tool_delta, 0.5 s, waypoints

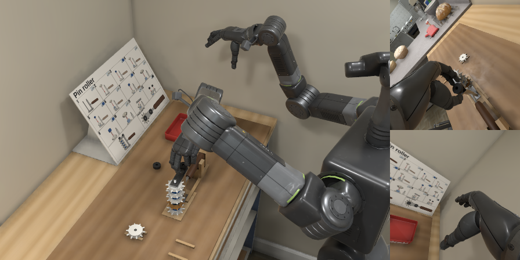R 99 769 1323, -30 92 24, -72 -38 57, 96, tips 15 -12 123, 21 106 124, 4 106 125, -13 107 122, -28 104 102. L -24 939 964, 0 100 0, 57 0 82, 29, tips 14 -24 124, 24 -69 125, 6 -68 125, -10 -43 56, -22 -41 51. Base. Camera 1100, 1 64 77, 100 -1 0

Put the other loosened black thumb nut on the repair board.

R501500500500500500500t500500500i500500500r500500500 L500500500500499623503t501501500i500498500m500499500r500503508l501502508 B500500500
